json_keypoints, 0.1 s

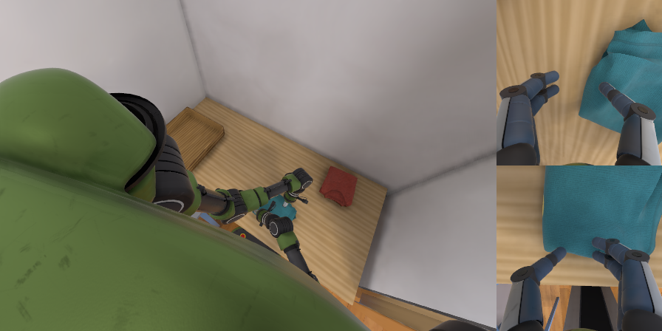R 274 52 64, 23 4 -97, 8 -100 -3, 38, tips 0 -28 145, 12 27 146, -12 27 147. L 441 -10 64, 25 -2 -97, -97 1 -25, 59, tips 0 39 145, 12 -38 146, -12 -38 147. Base. Camera 85 34 991, 38 25 -89, 55 -84 0
{"right": {"points": [247.1, 47.1, 180.4, 272.1, 81.1, 64.4, 276.4, 23.2, 62.9], "thumb": [0.0, -28.3, 145.5], "index": [11.5, 26.9, 146.4], "middle": [-11.5, 27.0, 146.7]}, "left": {"points": [411.5, -7.7, 180.3, 402.6, -9.8, 54.2, 479.6, -10.5, 73.8], "thumb": [0.0, 38.8, 145.2], "index": [11.5, -37.7, 146.5], "middle": [-11.5, -37.9, 146.6]}, "base": [0.0, 0.0, 0.000]}

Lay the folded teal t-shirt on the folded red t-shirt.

{"right": {"points": [246.0, 59.6, 178.4, 273.6, 93.0, 62.8, 278.0, 35.1, 61.8], "thumb": [0.0, -28.4, 145.4], "index": [11.5, 27.0, 146.4], "middle": [-11.5, 27.1, 146.7]}, "left": {"points": [415.3, 12.1, 179.0, 403.4, 9.1, 53.1, 479.7, -5.3, 71.5], "thumb": [0.0, 39.0, 145.2], "index": [11.5, -38.1, 146.5], "middle": [-11.5, -38.3, 146.6]}, "base": [0.0, -0.2, 0.000]}
